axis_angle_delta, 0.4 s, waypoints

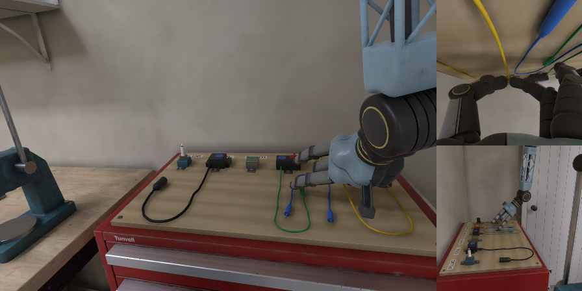R 356 -644 33, 71 -20 -68, 41 90 16, 3, tips 0 -15 158, 30 97 175, 0 11 161, -30 97 175. Camera -116 -314 315, 94 -12 -33, -16 -98 -9

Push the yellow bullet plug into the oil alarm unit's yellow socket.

position: 0.4 -0.1 1.5; rotation: 0.65 0.09 -0.75 6.2; gripper: 0.0; thumb: 0.0 0.9 -0.5; index: 0.0 -0.3 0.1; middle: 0.0 -1.5 -0.9; ring: 0.0 -0.4 0.1
